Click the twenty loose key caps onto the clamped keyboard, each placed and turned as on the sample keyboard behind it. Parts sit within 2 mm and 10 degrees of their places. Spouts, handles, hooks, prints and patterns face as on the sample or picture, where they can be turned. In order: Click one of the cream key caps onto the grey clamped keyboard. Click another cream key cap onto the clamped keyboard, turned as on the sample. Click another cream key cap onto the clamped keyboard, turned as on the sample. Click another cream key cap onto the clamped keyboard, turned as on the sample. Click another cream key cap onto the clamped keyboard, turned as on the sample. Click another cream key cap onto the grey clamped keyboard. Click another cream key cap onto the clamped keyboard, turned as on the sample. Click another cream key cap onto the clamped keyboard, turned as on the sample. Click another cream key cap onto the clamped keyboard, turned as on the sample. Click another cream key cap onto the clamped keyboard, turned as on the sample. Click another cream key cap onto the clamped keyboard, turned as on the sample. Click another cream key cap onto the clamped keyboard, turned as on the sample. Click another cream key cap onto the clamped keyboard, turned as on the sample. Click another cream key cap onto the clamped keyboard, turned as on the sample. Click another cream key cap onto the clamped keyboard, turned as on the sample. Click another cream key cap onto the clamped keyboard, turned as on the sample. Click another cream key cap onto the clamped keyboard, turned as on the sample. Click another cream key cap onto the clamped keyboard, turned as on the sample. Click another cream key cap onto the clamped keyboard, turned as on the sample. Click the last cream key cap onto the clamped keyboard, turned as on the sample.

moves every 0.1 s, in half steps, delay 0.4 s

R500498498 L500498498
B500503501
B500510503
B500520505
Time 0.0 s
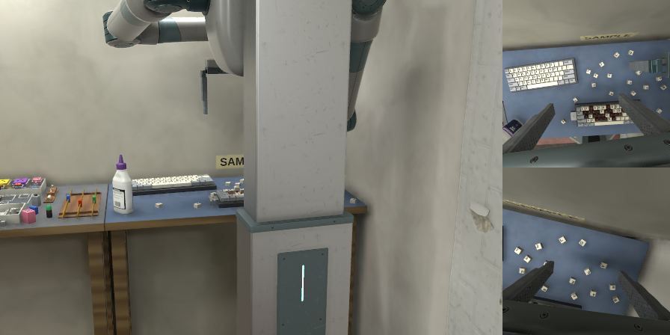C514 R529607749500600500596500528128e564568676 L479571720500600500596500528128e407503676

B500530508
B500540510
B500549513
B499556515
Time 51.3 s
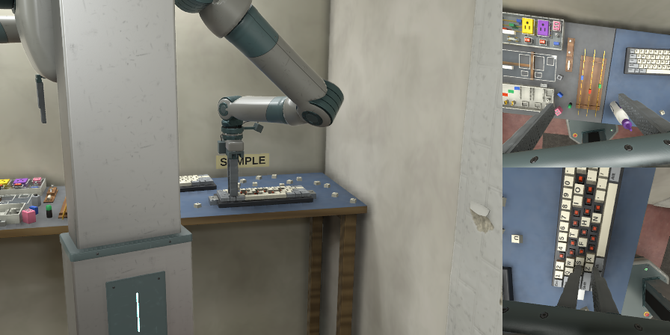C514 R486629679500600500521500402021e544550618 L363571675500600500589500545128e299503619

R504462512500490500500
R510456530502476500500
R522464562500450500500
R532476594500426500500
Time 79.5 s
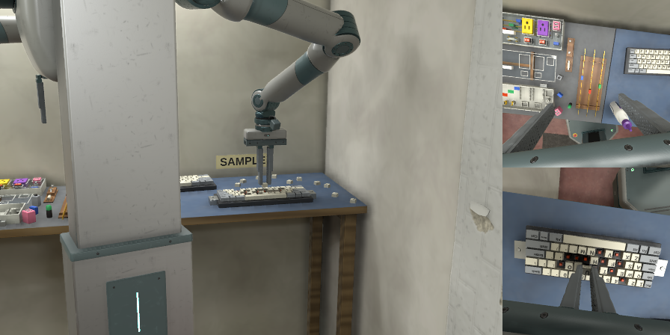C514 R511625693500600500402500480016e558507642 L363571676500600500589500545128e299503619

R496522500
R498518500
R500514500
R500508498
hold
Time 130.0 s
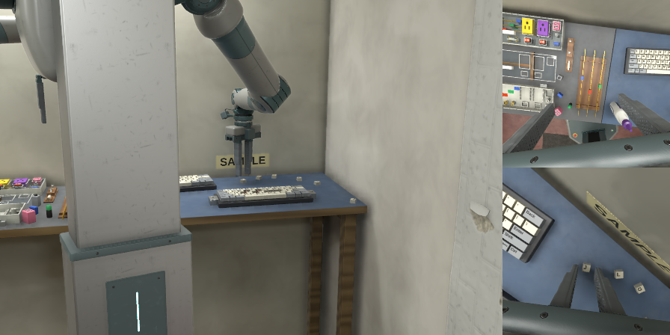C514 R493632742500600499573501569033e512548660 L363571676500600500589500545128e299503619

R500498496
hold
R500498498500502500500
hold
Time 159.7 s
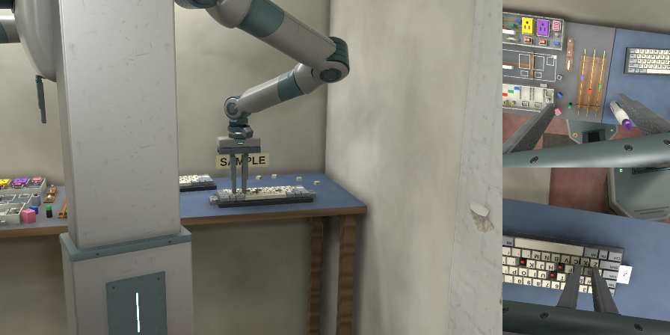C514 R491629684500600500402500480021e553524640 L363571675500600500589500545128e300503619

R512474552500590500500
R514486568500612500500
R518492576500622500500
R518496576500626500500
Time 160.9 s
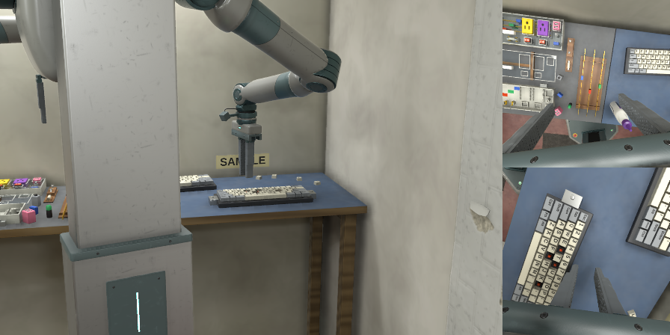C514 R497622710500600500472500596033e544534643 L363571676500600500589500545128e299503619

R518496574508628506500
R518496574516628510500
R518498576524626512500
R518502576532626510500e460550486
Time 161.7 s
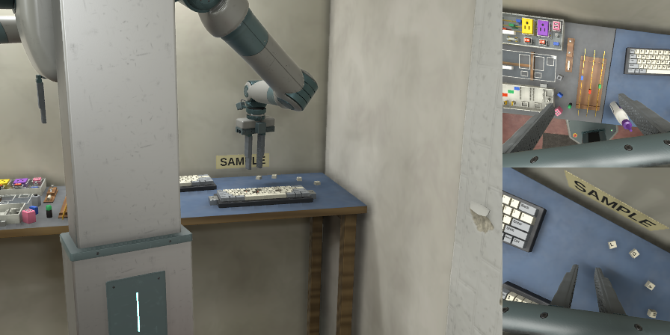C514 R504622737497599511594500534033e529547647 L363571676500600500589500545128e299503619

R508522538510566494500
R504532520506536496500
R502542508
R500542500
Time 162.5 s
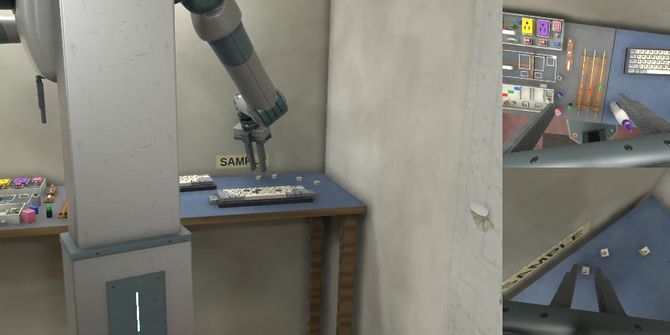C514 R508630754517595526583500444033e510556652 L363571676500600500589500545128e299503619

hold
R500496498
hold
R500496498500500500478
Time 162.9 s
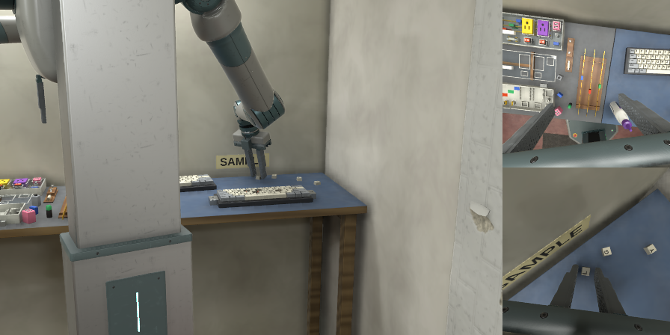C514 R508634753518595526583500444033e508557652 L363571676500600500589500545128e299503619

hold
hold
hold
hold
R498498498500500500494
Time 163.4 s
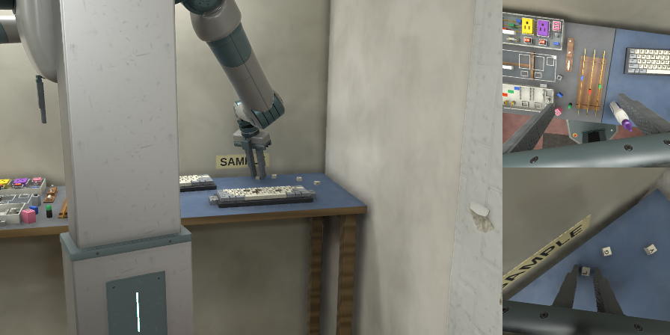C514 R508634754518595526583500444016e508557652 L363571676500600500589500545128e299503619

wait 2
R500476498
R500456494500502500500
R504438480500506500500
R510436458500514500500
R518446416500528500500
R528458380500542500500
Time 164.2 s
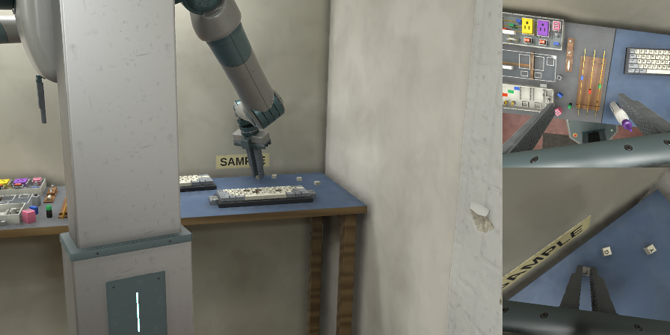C514 R508633754518595526583500444016e509557652 L363571676500600500589500545128e299503619

R536474350500552500500
R540484336500556500500
R540494332498558500500
R540502330498558500500e518536386
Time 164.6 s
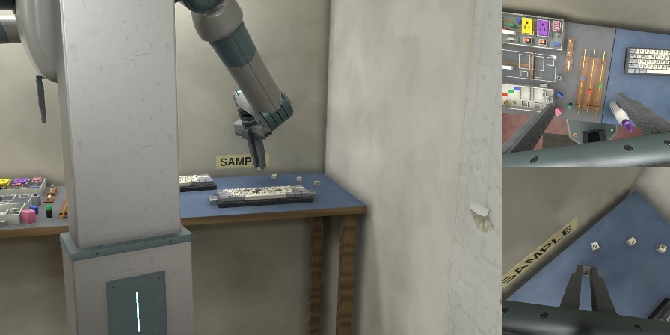C514 R509623745520595525577500436016e514558647 L363571676500600500589500545128e299503619

R538510334498558498500e510534386
R538516342498556498500
R530520372498546500500
R522518410498532500500
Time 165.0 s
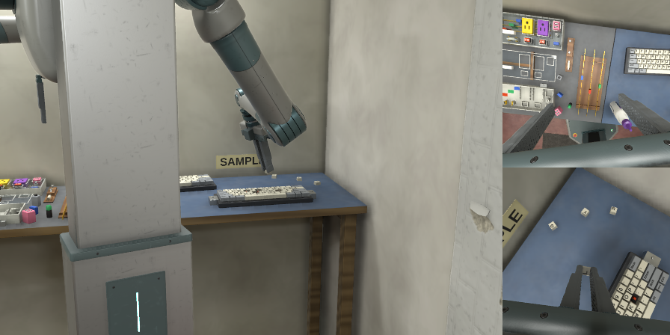C514 R516621715527595517550501413016e522566623 L363571675500600500589500545128e299503619

R512512450498518500500
hold
R500500492
hold
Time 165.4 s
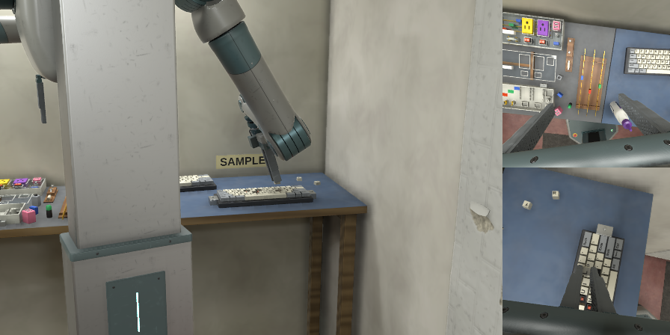C514 R522624693530595508524501403016e523571605 L363571675500600500589500545128e299503619

hold
hold
hold
R498504498
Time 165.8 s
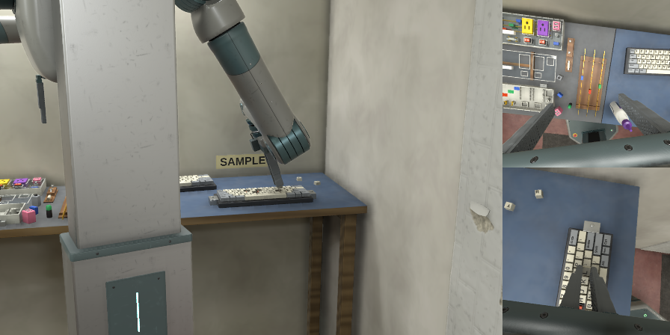C514 R523625690530595506521500402016e522571604 L363571676500600500589500545128e299503619

R498510498
R498516498
R500516498
R500512498
R500508498
hold
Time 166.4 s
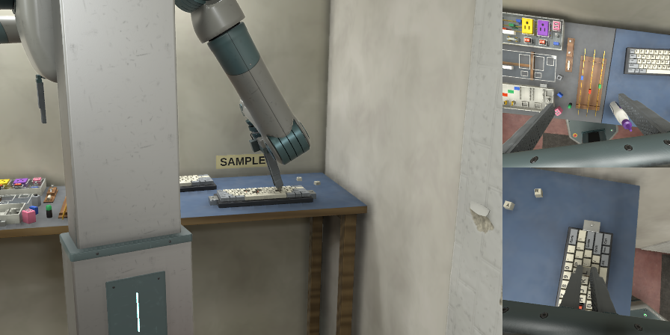C514 R522625690530595506521500402016e522572604 L363571676500600500589500545128e299503619

R498500498500500498510
R498500498500500500505
hold
hold
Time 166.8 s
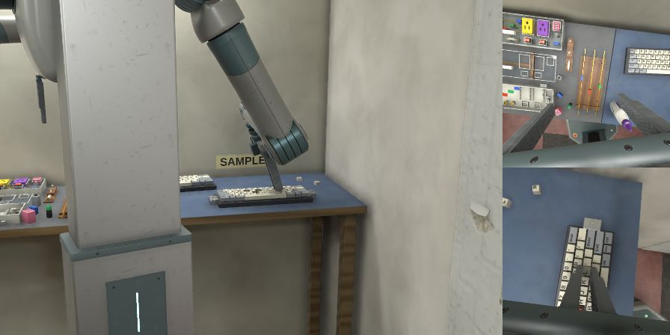C514 R522628690530595506521500402016e521572603 L363571676500600500589500545128e299503619

hold
hold
R500494500
R500488498
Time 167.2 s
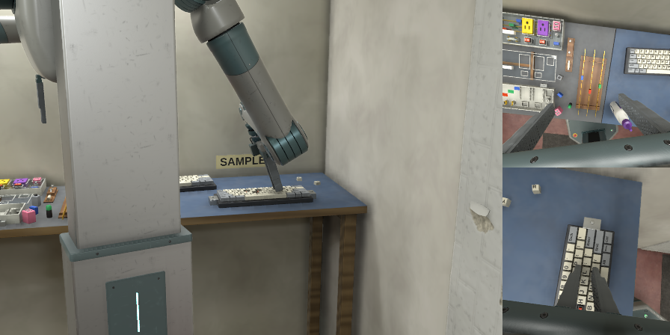C514 R522628690531595506521500402021e521572603 L363571676500600500589500545128e299503619

R502488494500500510500
R502494488496500522500
R502498484494500532500
R502498484492500534500e516490498
R504498484492500536500
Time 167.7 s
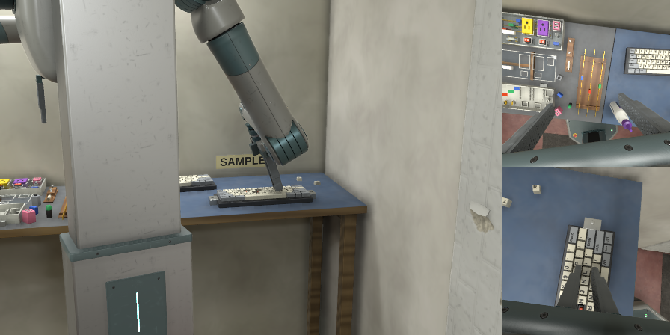C514 R522627690529595506521500402021e521572603 L363571676500600500589500545128e299503619

R504500484494500534500
R502508488496500524500
R498514492
R498518496
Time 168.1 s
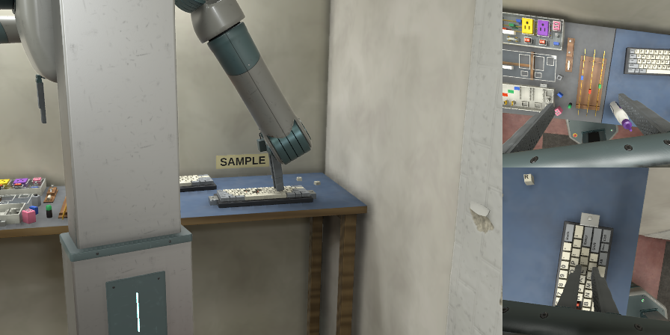C514 R523627688513599503521500402021e523571602 L363571676500600500589500545128e299503619

R498516498
hold
R498514496
R498514496
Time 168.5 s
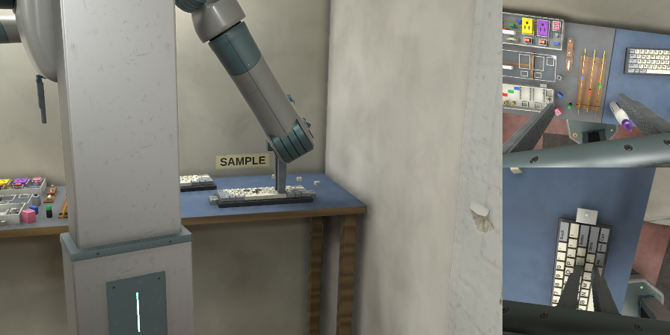C514 R523629687500600500521500402020e524570601 L363571676500600500589500545128e299503619

hold
hold
R498494496
R500476498500500500512
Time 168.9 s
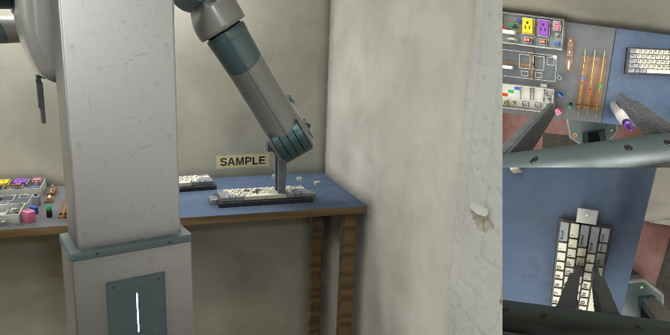C514 R523629687500600500521500402021e524570602 L363571675500600500589500545128e300503619

R508462510
R520456528502496496500
R542464558502492494500
R564474588502488492500
R582484612504484490500
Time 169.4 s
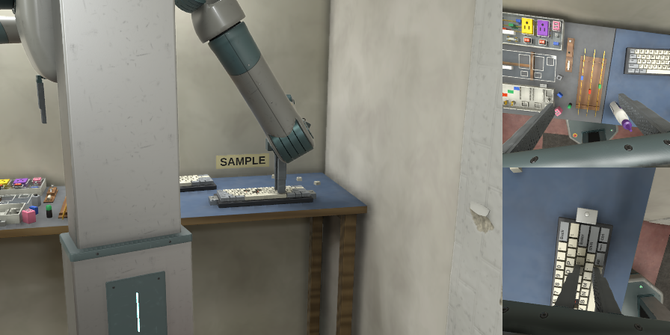C514 R523628687500600500521500402033e524570602 L363572676500600500589500545128e300503619

R590490622504484488500
R592496626506482488500
R592500626506484488500
R590508622506484488500
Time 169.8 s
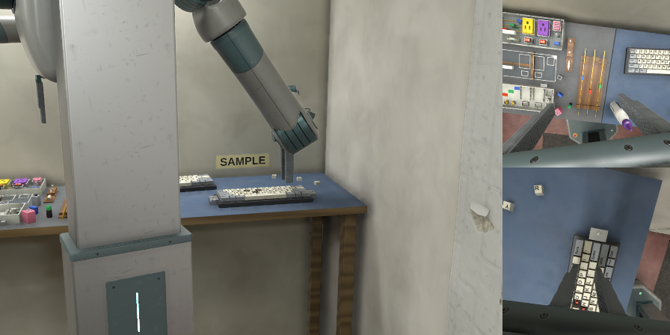C514 R533622700504600501527500404033e529564615 L363571675500600500589500545128e299503619

R586514616506484488500
R568518592506486490500
R548520564506490492500
R526532532
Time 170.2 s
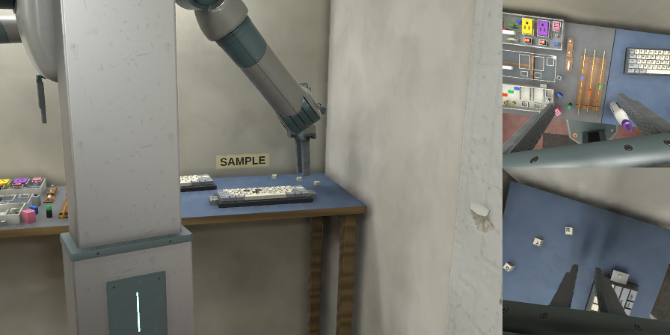C514 R548623722510599503536500407033e531554635 L363571676500600500589500545128e299503619

R512544514
R502544502
R498534498
R498518498
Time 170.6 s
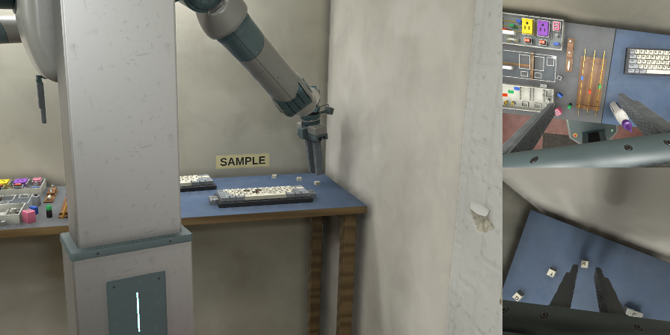C514 R558627735513599506542500409033e527547649 L363571676500600500589500545128e299503619

hold
hold
hold
hold
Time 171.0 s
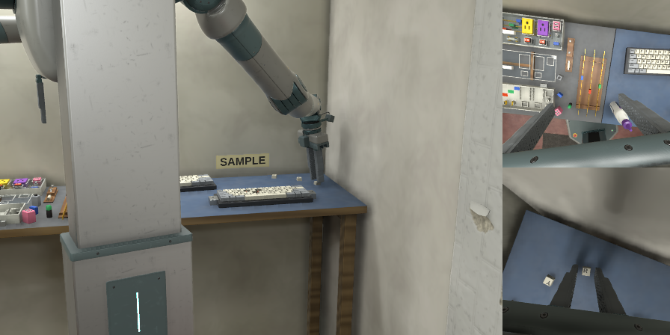C514 R559634736514599507542500409033e524547651 L363571676500600500589500545128e299503619

hold
hold
R498496496
hold
hold
R498496496500500500478
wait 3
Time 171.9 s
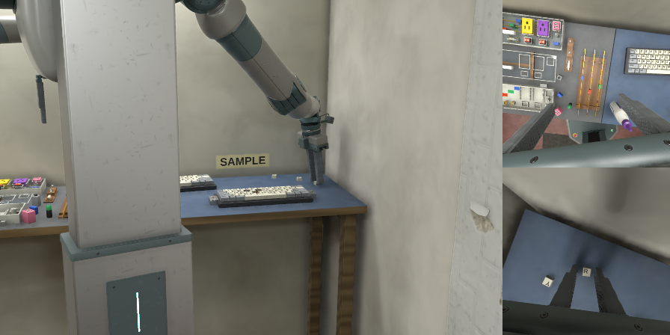C514 R558634736514599507542500409033e524547651 L363571676500600500589500545128e299503619

R498496496500500500494
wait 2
R498476496
R496454494500498500500
R486436486500492500500
R470434474500482500500
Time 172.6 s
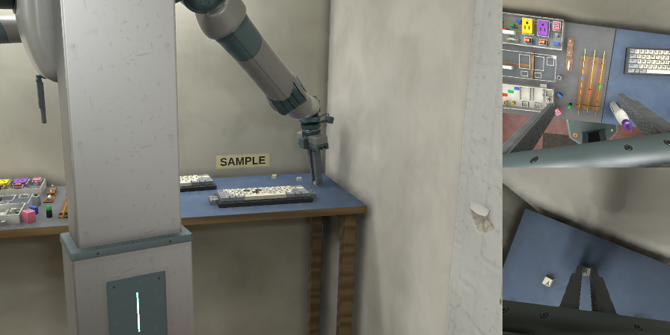C514 R558634735514599507542500409016e524547651 L363571676500600500589500545128e299503619

R438446452500462500500e544522424
R410458430500444500500e546530402
R386474410500428500500e546530390
R374484400498422502500
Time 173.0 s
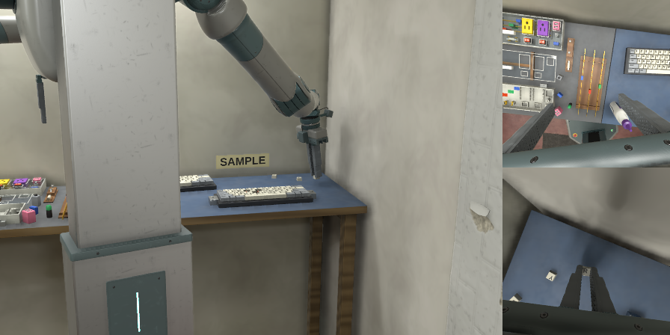C514 R556626734514599507546500411016e528548646 L363571676500600500589500545128e299503619

R368492396498418502500
R366498396498416502500
R364502398498416502500
R366504398498416502500
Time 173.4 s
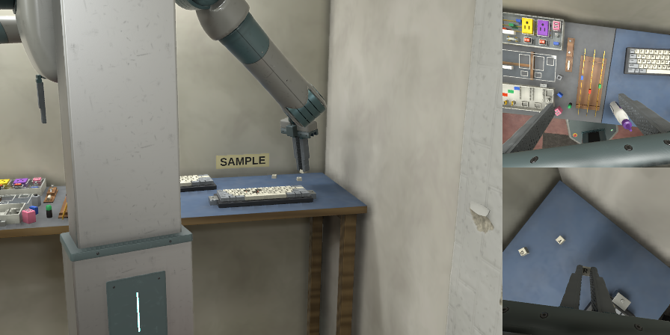C514 R540621722512598513575500434016e536553627 L363571676500600500589500545128e299503619

R368510400498418502500
R374514402498422502500
R398518420498436502500
R426518442498454502500
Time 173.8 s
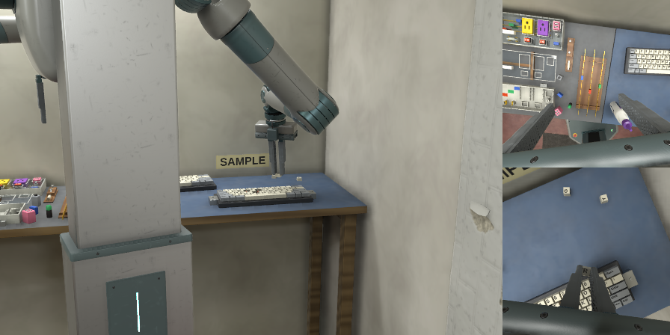C514 R520621707506599516595499470016e541555616 L363571676500600500589500545128e299503619

R458514468500474502500
R480508484500488502500
hold
hold
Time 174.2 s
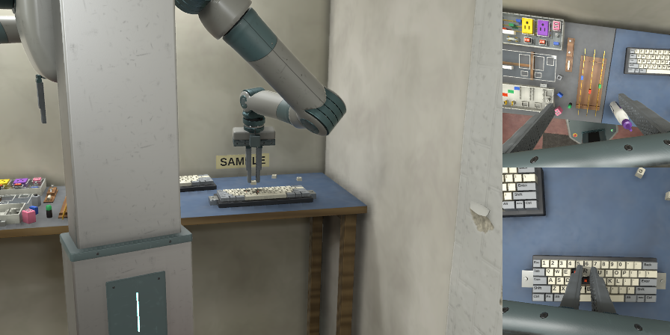C514 R499623691498599516599499515016e544554607 L363571675500600500589500545128e299503619

hold
hold
hold
R500498500
hold
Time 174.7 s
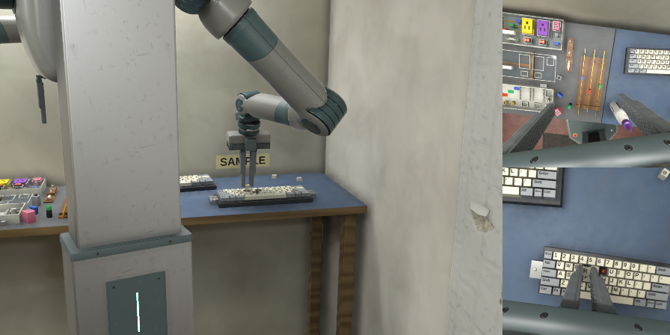C514 R497625689497599516598500520016e544554606 L363571676500600500589500545128e299503619

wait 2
R500504500
R500512500
R500518500
R500518498
R500514498
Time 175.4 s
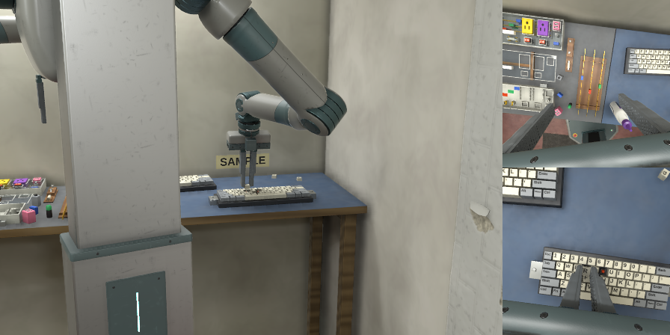C514 R497625690497599516598500520016e544554607 L363571676500600500589500545128e299503619

hold
hold
R500500498500500500510
R500500496500500500505
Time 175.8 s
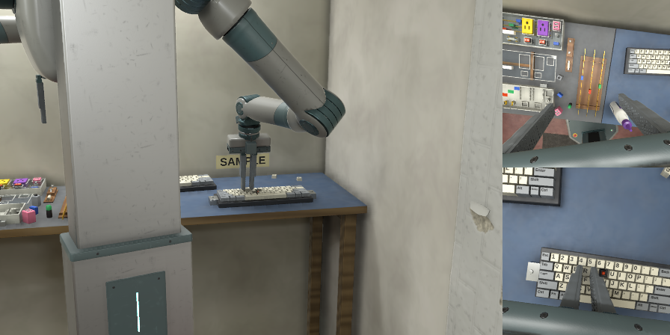C514 R497628690497599516598500520016e543555607 L363571676500600500589500545128e299503619

hold
R498498496
hold
hold
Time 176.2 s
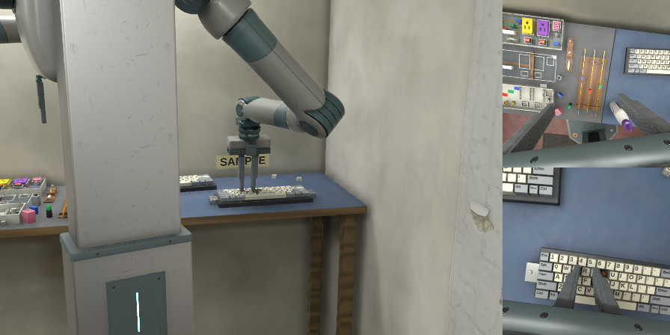C514 R497629690497599516598500520021e543555606 L363571676500600500589500545128e299503619

hold
R500498498
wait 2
R500492498
R500486498498500500500
R506486500492500498500
R512492502484500496500
R518496502476500494500
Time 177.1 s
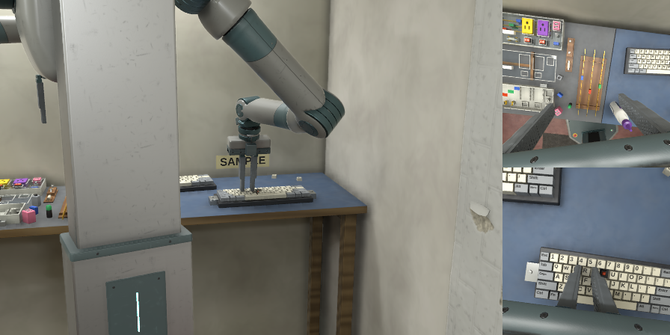C514 R497629690497599516598500520021e543555606 L363571676500600500589500545128e299503619

R520498504476500494500
R514506502482500496500
R508514498
R502518496
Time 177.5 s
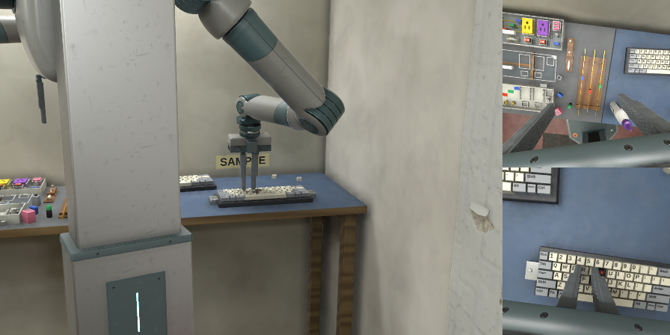C514 R498628690498599510598500520021e543554609 L363571675500600500589500545128e299503619

R500516498
hold
hold
hold
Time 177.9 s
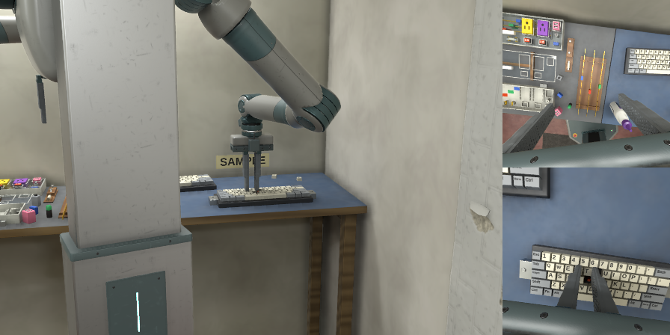C514 R501629691500600500598500520021e542553616 L363571676500600500589500545128e299503619

hold
hold
hold
R500494496
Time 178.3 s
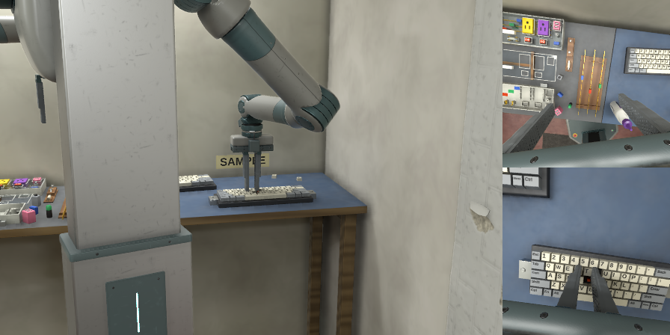C514 R501629691500600500598500520020e541553617 L363571675500600500589500545128e300503619

R500474500500500500513
R508462510502500500500
R520456528504502500500
R544466554508504502500
R564476584510504502500
R582484608514506502500
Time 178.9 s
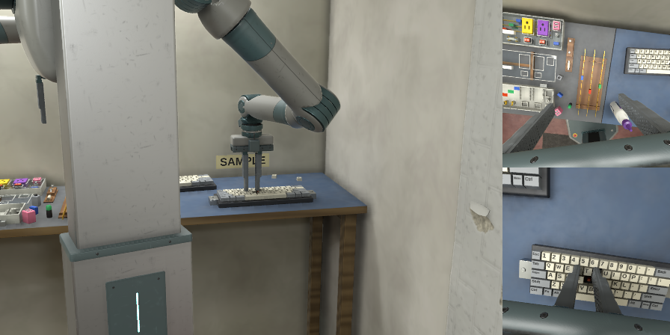C514 R501629691500600500598500520034e542553617 L363572676500600500589500545128e300503619

R588490620514506502500
R590492622516508502500
R590494622516508502500
R590498622516508502500
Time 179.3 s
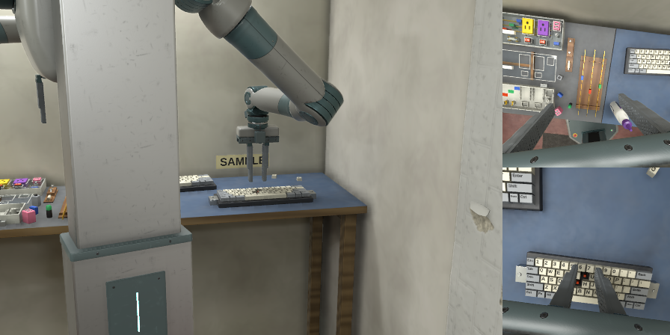C514 R509622702499600504598500518033e544548622 L363571675500600500589500545128e299503619

R592502622518508500500
R590508620518506500500
R584516612516506500500
R566520590512506500500
